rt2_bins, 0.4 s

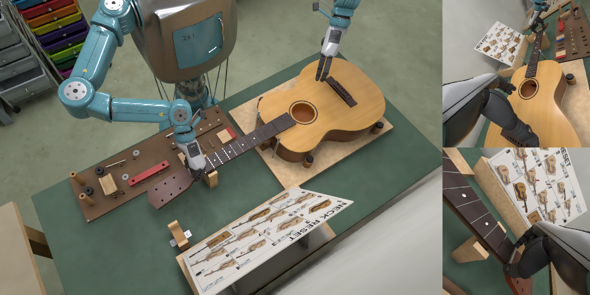R 536 -262 121, 1 -26 -97, 100 0 1, 26, tips 14 18 124, 14 73 125, 7 45 63. L 460 303 229, 0 0 -100, -71 71 0, 96, tips 15 12 123, 21 -106 124, 4 -106 125. Base. Camera 919 -389 1089, -38 24 -89, 52 85 0

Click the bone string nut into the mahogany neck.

0 128 128 133 128 128 128 226 128 128 128 128 128 128 128 128 128 128 128 128 128 128 128 0 128 128 128 128 128 128 128 128 128 128 128 128
